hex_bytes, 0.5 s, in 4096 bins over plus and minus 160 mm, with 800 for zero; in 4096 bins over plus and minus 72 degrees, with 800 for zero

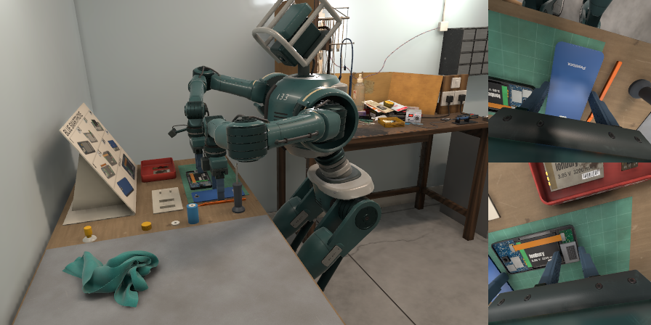R -177 456 1249, -1 100 0, -25 0 97, 34. L -99 468 1063, -1 100 0, 26 1 -96, 75. Base. Camera 480, -1 33 94, 100 4 0

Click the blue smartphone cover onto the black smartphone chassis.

7FE8007DE7FF800807EB8800800800800800800692800800800
